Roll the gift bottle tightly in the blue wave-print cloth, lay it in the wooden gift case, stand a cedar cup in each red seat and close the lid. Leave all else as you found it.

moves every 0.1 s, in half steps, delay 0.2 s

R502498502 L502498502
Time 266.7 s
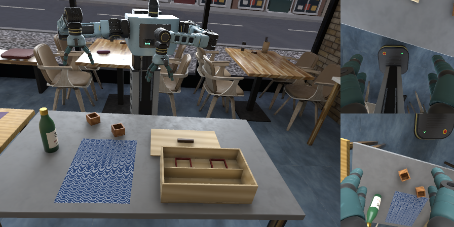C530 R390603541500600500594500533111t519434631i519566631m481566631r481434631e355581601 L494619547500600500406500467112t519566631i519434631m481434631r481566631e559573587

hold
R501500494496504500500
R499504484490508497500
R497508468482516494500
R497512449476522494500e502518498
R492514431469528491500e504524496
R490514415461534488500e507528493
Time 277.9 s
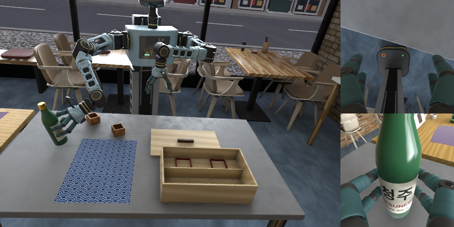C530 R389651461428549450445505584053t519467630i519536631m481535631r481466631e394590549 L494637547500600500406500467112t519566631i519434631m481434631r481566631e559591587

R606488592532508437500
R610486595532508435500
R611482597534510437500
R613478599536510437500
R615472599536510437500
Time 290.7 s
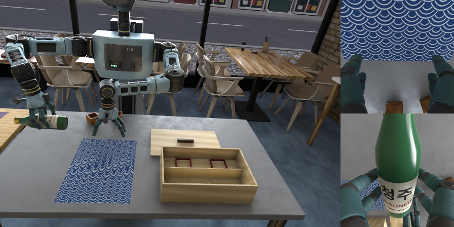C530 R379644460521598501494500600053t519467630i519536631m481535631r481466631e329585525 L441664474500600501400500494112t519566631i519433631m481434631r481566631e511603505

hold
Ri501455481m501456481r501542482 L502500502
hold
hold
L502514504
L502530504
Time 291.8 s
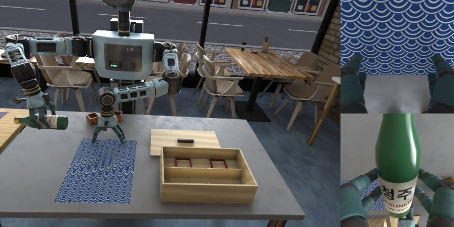C530 R379644460521598501494500600053t519467630i519536631m481535631r481466631e329585525 L441671472500600500400500494112t519566631i519433631m481434631r481566631e510606505

hold
Li500501500
L504504502500500500500
hold
Li500501500
L505504511m500501500
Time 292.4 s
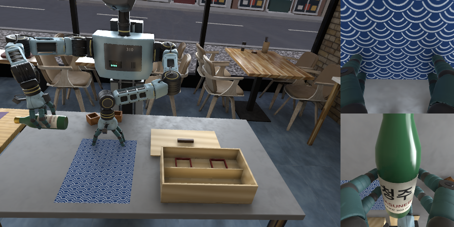C530 R379644460521598501494500600053t519467630i519536631m481535631r481466631e329585525 L441674472500600500400500494112t519566631i519433631m481434631r481566631e509607505

L506504525i500502500
L510504543
L514504564
L517504578t500499500
L518504586m500501501r500498500
L518504588
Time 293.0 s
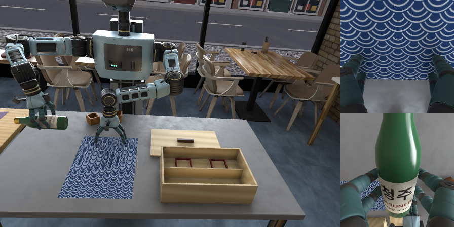C530 R379644460521598501494500600053t519467630i519536631m481535631r481466631e329585525 L442674480500600499400500494112t519566631i519435631m481433631r481567631e514608506

L516504584m500502501
L515504574i500500501
Rt499527494i501456481m501456481r501542482 L513504557r500499501
Ri501456481m501456481r501542482 L508498539i500500501
Ri501456481m501456481r501542482 L506490521t500500501m500503502
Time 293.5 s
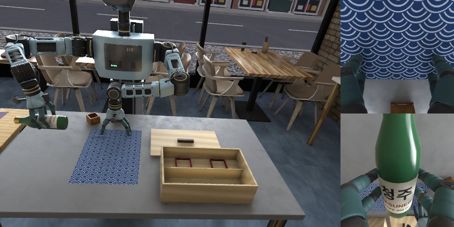C530 R379644460521598501494500600053t519467630i519536631m481535631r481466631e329585525 L445674495500600499400500494112t519566631i519434631m481433631r481566631e519609508

Ri501456481m501456481r501542482 L503480510m500503501
Ri501456481m501456481r501542482 L502472504m500501500
Ri501456482m501456482r501542483 L502474504m500499500r500501500
Ri501456482m501456482r501542483 Li500500499m500498499
Ri501456481m501456481r501542482 L502492502t500500499
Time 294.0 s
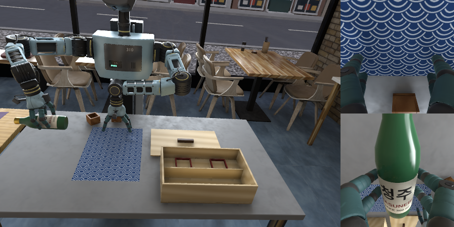C530 R379644460521598501494500600053t518466631i519535631m481535631r481466631e329585525 L446671498500600500400500494112t519566632i519434632m481436632r481565631e521608508

hold
Li500499500
hold
R504496502 Lt500494500i500507500m500506500r500494500
R518500504 L506498503500494500500t500487500i500512500m500512500r500488500
R538504502 L512496503500484500500t500488500i500512500m500512500
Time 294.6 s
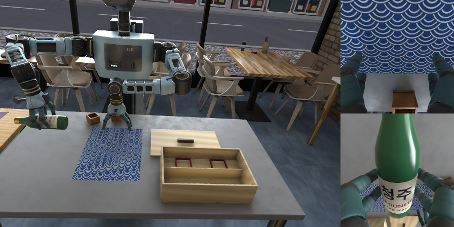C530 R379644460521598501494500600053t518466631i519535631m481535631r481466631e329585525 L446670498500600500400500494112t519566631i519434631m481434631r481566631e521607508

R576512501 L522494504500468500500t500488500i500511500m500511500r500490500
R610520500 L532492503500452500500t500488500i500511500m500511500r500490499
R641530501 L540490504500440500500t500488500i500511500m500511500r500490500
R659534501 L544488504500432500500t500488500i500511500m500511500r500489500
R667536502e596502421 L544488506500428500500t500489500i500511500m500511500r500489500
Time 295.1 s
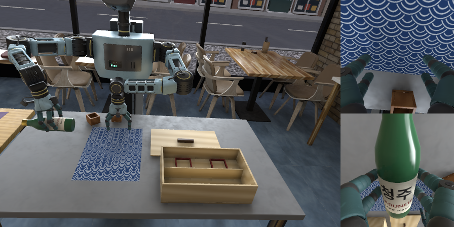C530 R392647460520598501494500600053t518466631i519535631m481535631r481466631e335585517 L449669498500600500403500474079t519546631i519451631m481451631r481550631e526607509

R669536502 L546488506500426500500t500495500i500511500m500511500r500489500
R667536502 L546488506500426500500t500496500i500504500m500505500r500490500
R667536502 L546486504500426500500i500505500m500505500r500496500
R660534503 L544486504500426500500i500502500m500502500
R646530502 L546488504500426500500t500493499i500511498m500511498r500491498
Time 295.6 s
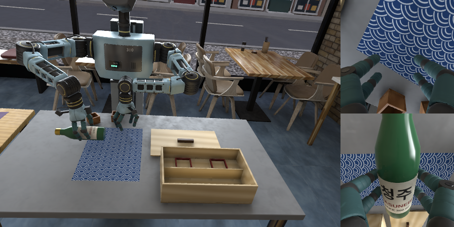C530 R423655459520598502494499600053t518466631i519535631m481535631r481466631e352586504 L457666499500600500426500433055t519535631i519464631m481464631r481537631e533608512

R614522503 L546488506500426500500t500499500i500501500m500501500r500499500
R580514503 L544488506500428498500r500499500
R542506502 L540488506500432498500i500497500m500497500
L534488505500438498500
R502496500 L528492505500450500500
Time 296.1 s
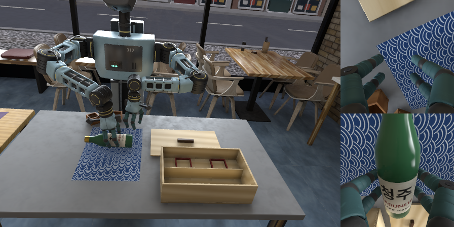C530 R452662459520598502494499600053t518466631i519535631m481535631r481466631e376591496 L467664500499600499472499404047t519532631i519468631m481469631r481532631e541608518

L520494504500466500500
L510496501500480500500
hold
L500498502
hold
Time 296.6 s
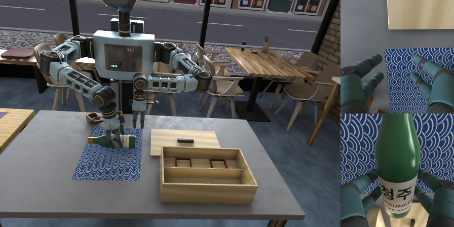C530 R454662459521598501494500600053t518466631i519535631m481535631r481466631e378592496 L473662500500600499505499400049t519533631i519467631m481467631r481533631e546608522

hold
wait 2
R496496504 L498500502
hold
hold
R498494502 L498498504
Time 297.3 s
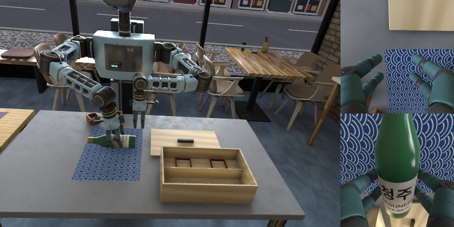C530 R454662459521598501494500600053t518466631i519535631m481535631r481466631e378592496 L473662500500600500507500400049t519533631i519467631m481467631r481533631e546608521

hold
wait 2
R498510502
R496522500
R496532502
R498528502
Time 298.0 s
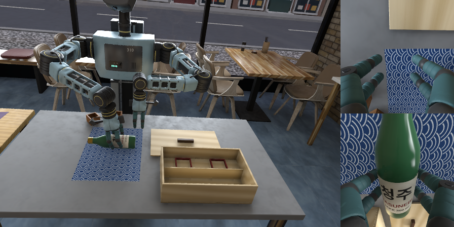C530 R454663459521598501494500600053t518466631i519535631m481535631r481466631e378592496 L473662500500600500507500400049t519533631i519467631m481467631r481533631e546608521

R498518504
hold
hold
hold
R500496502
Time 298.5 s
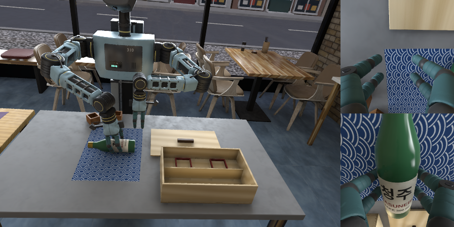C530 R453668459521598501494500600053t518466631i519535631m481535631r481466631e378595496 L473662500500600500507500400049t519533631i519467631m481467631r481533631e546608521

hold
R500500502t500514497i500476494m500476494r500523494
Rt500501500i500501500m500499500r500499500
Rt500498500i500502500m500502500r500498500
Rt500496500i500504500m500504500r500496500
Rt500493500i500506500m500506500r500494500
Rt500493500i500506500m500507500r500493500
Rt500496500i500503500m500504500r500496500
Rm500501500
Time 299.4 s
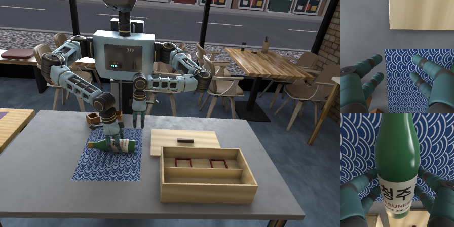C530 R453668459521598501494500600062t518461631i519540631m481539631r481461631e378595496 L473662500500600499507500400049t519533631i519467631m481467631r481533631e546608521

Rt501501500i500499500
Rr500501500
Rt501502500r500502500
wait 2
R500482502 L484504497
R500464502 L469508489
